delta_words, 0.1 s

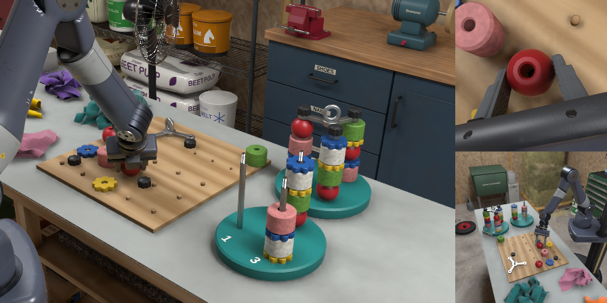R -209 682 1242, -13 80 59, 97 0 22, 50. Base. Camera 719, 2 45 89, 100 -4 0

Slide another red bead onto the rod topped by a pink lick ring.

R up 8 tipaway 0 close 9 B500500500
